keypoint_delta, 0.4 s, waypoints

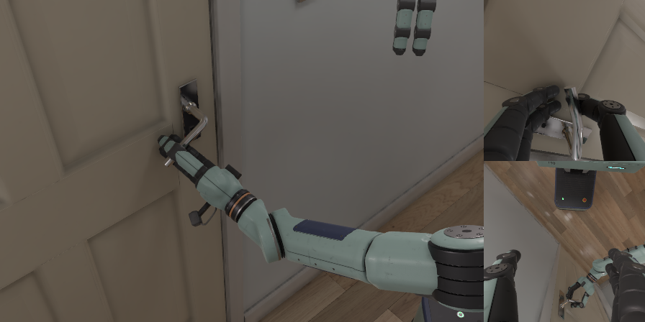R 266 480 840, 0 100 0, -9 0 -100, 152, tips 0 -92 177, 15 90 178, -15 90 178. L -148 749 807, -73 -19 66, -23 -84 -50, 8, tips 0 14 175, 15 -18 178, -15 -17 177. Camera 1721, -1 70 71, 100 1 0

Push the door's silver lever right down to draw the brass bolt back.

R500500500 L484470488518484513505499505t500499499i500499500m500497502
